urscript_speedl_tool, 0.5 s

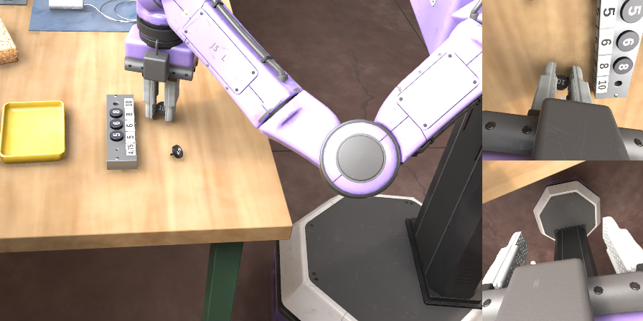R 105 380 1001, 0 100 0, 2 0 100, 94. L -56 599 784, 0 100 0, -99 0 14, 18. Camera 616, 7 66 75, 99 -10 0

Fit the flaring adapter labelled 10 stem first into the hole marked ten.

speedl(in_tool([0.000, 0.000, 0.000, 0.00, 0.00, 0.00]), a=5) # right
rq_move(0) # right
speedl(in_tool([0.002, -0.001, -0.030, 0.00, 0.00, 0.00]), a=5) # left
rq_move(255) # left
